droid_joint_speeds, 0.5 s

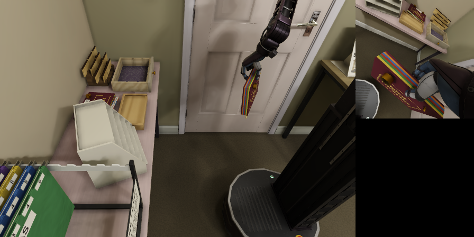R joints -1 71 -56 128 12 -67 99, 245 -265 973, -26 14 -95, 84 -46 -30, 23, tips 12 16 105, 19 53 105, 5 52 105, -8 36 47, -18 35 43. Torso joints 918. Base. Camera 632 460 1466, -8 -71 -70, -100 8 3

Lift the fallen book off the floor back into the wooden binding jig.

[0.00, 0.00, 0.00, -0.01, 0.01, 0.00, -0.01, 0.90, 0.000, 0.000, 0.000, 0.000, 0.000, 0.000, 0.000, 0.000, 0.000, 0.000, 0.000, 0.000, 0.000, 0.000, 0.000, 0.000, 0.017, -0.016, 0.027]
